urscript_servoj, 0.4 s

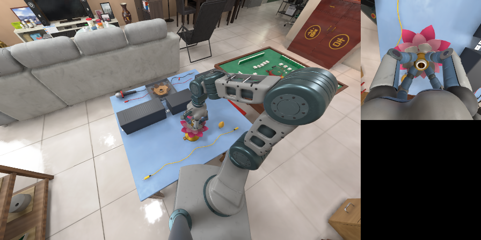R joints 25 -74 -2 126 0 56 43, 397 143 166, 0 -1 -100, 100 10 0, 32, tips 0 -25 157, 27 0 157, 0 26 157, -24 0 157. Torso joints 585. Base. Head 8 56. Camera 11 173 745, 55 8 -83, 14 -99 0
servoj([0.4342, -1.2904, -0.0329, 2.2070, 0.0054, 0.9722, 0.7542])
rq_move(204)
set_thumb([0.000, -0.025, 0.157])
set_index([0.027, 0.000, 0.157])
set_middle([0.000, 0.026, 0.157])
set_ring([-0.024, 0.000, 0.157])
set_torso([0.585])
set_base([0.000, 0.000, 0.0000])
set_head([0.1384, 0.9772])

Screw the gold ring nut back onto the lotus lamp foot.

servoj([0.4304, -1.2897, -0.0393, 2.2024, 0.0026, 0.9796, 0.7751])
set_thumb([0.000, -0.026, 0.157])
set_index([0.028, 0.000, 0.157])
set_middle([0.000, 0.028, 0.157])
set_ring([-0.025, 0.000, 0.157])
set_base([0.000, 0.000, -0.0003])
set_head([0.1360, 0.9753])
